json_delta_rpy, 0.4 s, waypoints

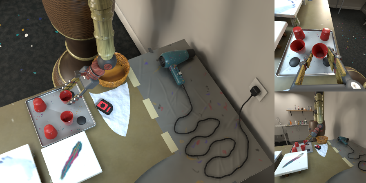R 435 -383 71, -25 -66 -71, -96 25 11, 52. Base. Camera 1131 -662 1370, -34 36 -87, 66 75 5

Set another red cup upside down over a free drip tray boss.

{"arm": {"position": {"x": 0.4, "y": -18.1, "z": 15.9}, "rotation": {"roll": 17.4, "pitch": 16.7, "yaw": -13.9}, "grip": 0.37}, "base": {"forward": -0.1, "left": 0.1, "turn_left": 0.0}}
